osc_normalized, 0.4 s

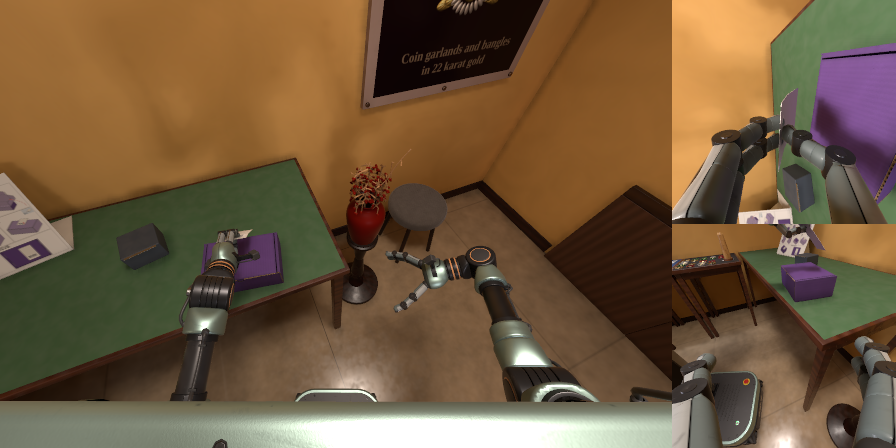R 447 -167 120, 0 91 -42, 100 0 0, 126, tips 0 -83 141, 12 82 142, -12 82 142. L 525 289 216, 86 19 -47, -46 -10 -88, 0, tips 0 5 144, 12 -8 146, -12 -8 146. Base. Head 0 53. Camera 127 0 817, 60 0 -80, 0 -100 0

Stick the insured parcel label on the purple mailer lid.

[-0.002, -0.001, 0.001, 0.000, 0.000, 0.000, -1.00, 0.000, 0.000, 0.000, 0.000, 0.000, 0.000, 0.000, 0.000, 0.000, -0.001, 0.005, -0.205, 0.000, 0.000, 0.000, 1.00, 0.000, 0.000, 0.000, 0.000, 0.000, 0.000, 0.000, 0.000, 0.000, 0.000, 0.000, 0.000, 0.000, 0.000]
